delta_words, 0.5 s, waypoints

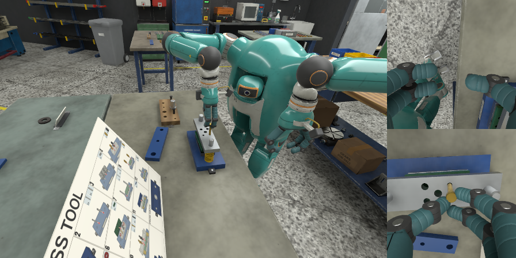R 70 405 622, 6 100 -6, 20 -7 -98, 0, tips 0 -10 145, 12 12 147, -12 1 144. L 277 377 441, 0 100 1, -98 0 -18, 30, tips 0 24 130, 12 -23 131, -12 -23 131. Base. Camera 553, 2 57 82, 100 -3 0

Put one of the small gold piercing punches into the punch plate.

R down 8 tipleft 1t500507497i500491496m500500500 L tipaway 0t500501500i500500500m500499500 B500500500
